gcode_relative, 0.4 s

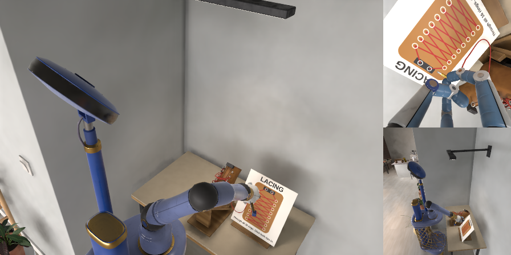R 521 -222 1034, 71 5 -70, -17 98 -10, 13, tips 0 27 100, 8 3 133, -7 3 133. Base. Camera -517 -618 2174, 65 50 -57, 62 -79 2

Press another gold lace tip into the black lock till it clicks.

G91 G1 X0.7 Y53.7 Z14.7 A10.8 B-1.3 C8.9 S0.0
